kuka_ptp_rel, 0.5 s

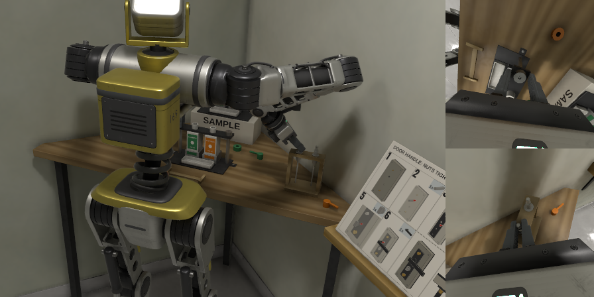R joints 95 51 -130 125 44 -95 -33, 388 -336 153, 33 -62 -71, -88 -47 0, 9. L joints 70 30 -83 91 73 -87 -21, 459 111 132, 0 0 -100, 99 14 0, 36. Torso joints 475. Base. Camera -1036 -501 848, 85 26 -45, 31 -95 5

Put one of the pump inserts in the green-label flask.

R: PTP_REL {A1 7.10, A2 3.11, A3 2.59, A4 4.54, A5 5.55, A6 -3.71, A7 -4.36}
R: GRIP(0.0)
L: PTP_REL {A1 0.96, A2 0.06, A3 -1.29, A4 -0.02, A5 0.80, A6 0.72, A7 -20.56}
